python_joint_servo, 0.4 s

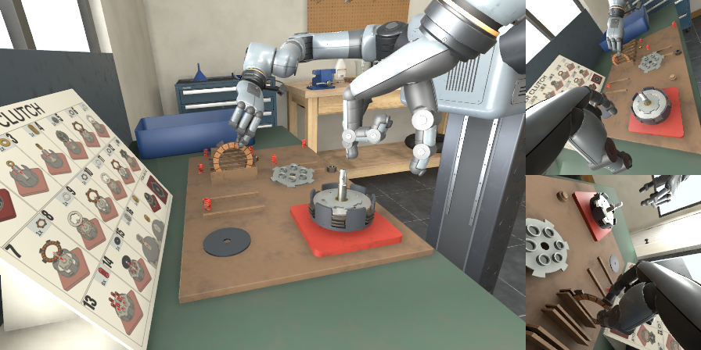R joints 67 71 -68 113 74 -38 -25, 637 -125 121, 50 -10 -86, 20 98 0, 5, tips 25 27 124, 25 62 124, 6 35 76, -12 33 68. L joints 49 76 -29 99 108 -75 -32, 585 277 185, 1 0 -100, -44 90 0, 45, tips 17 -4 123, 27 -88 125, 6 -44 75, -13 -40 67. Torso joints 582. Base. Camera 849 541 310, -35 -86 -38, -92 40 -6
right.servo_j([1.171, 1.237, -1.189, 1.980, 1.294, -0.670, -0.439])
right.gripper.move(0.005)
right.move_thumb(0.025, 0.027, 0.124)
right.move_index(0.025, 0.062, 0.124)
right.move_middle(0.006, 0.035, 0.076)
right.move_ring(-0.012, 0.033, 0.068)
left.servo_j([0.850, 1.329, -0.514, 1.733, 1.885, -1.311, -0.563])
left.gripper.move(0.045)
left.move_thumb(0.017, -0.004, 0.123)
left.move_index(0.027, -0.088, 0.125)
left.move_middle(0.006, -0.044, 0.075)
left.move_ring(-0.013, -0.040, 0.067)
torso.move(0.582)
base.move(0.000, 0.000, 0.000)

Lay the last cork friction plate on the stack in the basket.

right.servo_j([1.166, 1.237, -1.191, 1.988, 1.279, -0.667, -0.426])
right.move_ring(-0.013, 0.033, 0.068)
left.servo_j([0.852, 1.328, -0.515, 1.732, 1.883, -1.313, -0.561])
left.move_middle(0.006, -0.044, 0.076)
left.move_ring(-0.013, -0.039, 0.067)
